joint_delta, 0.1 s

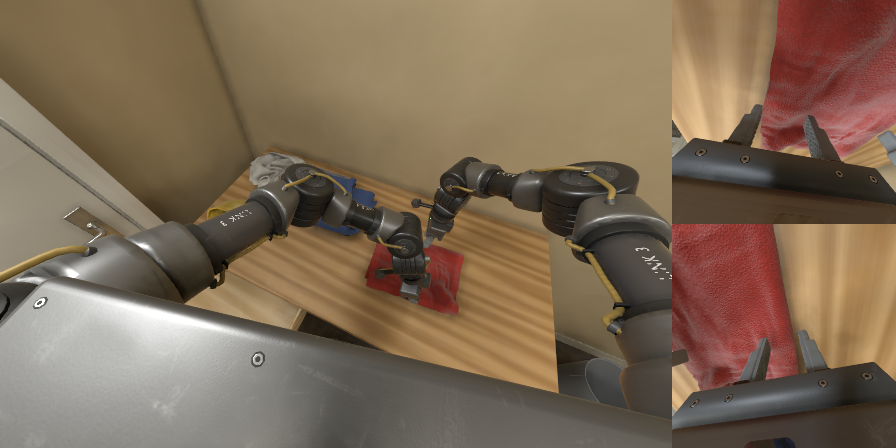R joints 80 15 -120 60 -59 12 59, 577 -218 844, -10 2 -99, 98 -16 -10, 41. L joints 68 -14 -110 76 -50 -18 77, 384 -181 846, 2 -35 -94, 99 -13 7, 59. Torso joints 850. Base. Head 12 56. Camera 120 15 1534, 55 12 -83, 21 -98 0

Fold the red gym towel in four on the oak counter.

R491496498491505498497500 L492501495495507497492500 B500500500 E500499
